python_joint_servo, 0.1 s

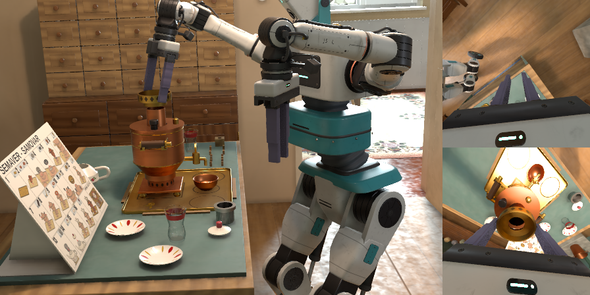R joints 126 38 -106 91 -73 87 51, 530 -199 317, 26 0 -96, 1 100 0, 101. L joints 120 50 -110 62 105 -102 -50, 530 433 286, 0 0 -100, 87 50 0, 31. Torso joints 329. Base. Camera 1266 1472 675, -48 -83 -28, -86 51 -4
right.servo_j([2.208, 0.659, -1.854, 1.581, -1.282, 1.523, 0.885])
right.gripper.move(0.101)
left.servo_j([2.098, 0.872, -1.915, 1.083, 1.829, -1.783, -0.869])
left.gripper.move(0.031)
torso.move(0.329)
base.move(0.000, 0.000, 0.000)

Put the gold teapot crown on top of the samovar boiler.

right.servo_j([2.193, 0.662, -1.859, 1.594, -1.295, 1.506, 0.893])
right.gripper.move(0.091)
